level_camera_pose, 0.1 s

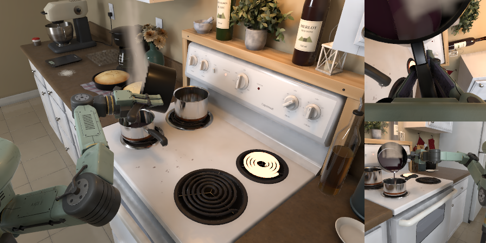R -94 453 837, 92 14 37, 22 -95 -20, 4. Camera 681, -1 54 84, 100 1 0
R476613459592514537522405480004

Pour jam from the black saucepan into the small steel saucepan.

R476613459592512537522405477000
